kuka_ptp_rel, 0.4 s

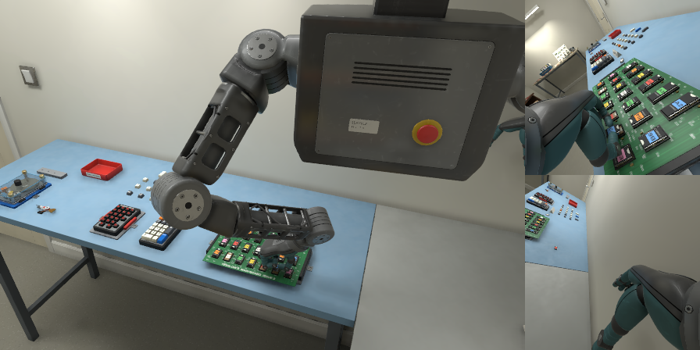R joints -5 127 -36 128 3 17 76, 353 -382 308, 1 -1 -100, 64 77 0, 96, tips 15 -12 123, 21 106 124, 4 106 125, -13 107 122. L joints -47 25 -43 118 -43 -97 140, 39 211 28, 0 0 -100, -11 -99 0, 4, tips 17 -32 107, 18 -59 108, 7 -44 66, -10 -42 59. Torso joints 577. Base. Camera -721 81 803, 83 19 -52, 23 -97 1

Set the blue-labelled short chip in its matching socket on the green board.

L: PTP_REL {A1 0.49, A2 -0.50, A3 0.18, A4 -1.28, A5 0.20, A6 0.65, A7 0.25}
L: GRIP(0.6)
L: SET_index({index_x 0.4, index_y 0.9, index_z -0.7})
